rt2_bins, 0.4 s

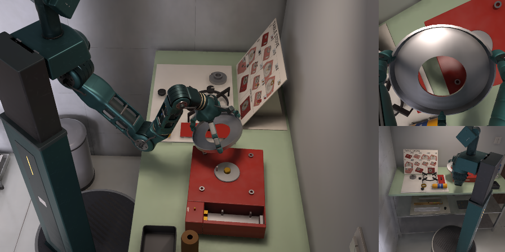R 336 -432 161, 22 -27 -94, -94 20 -27, 148, tips 0 -96 145, 84 49 143, -84 49 144. Base. Camera -627 -1156 1370, 53 47 -70, 67 -74 1

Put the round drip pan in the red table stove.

0 91 64 121 175 161 104 0 128 128 128 128 128 128 128 128 128 128 128 128
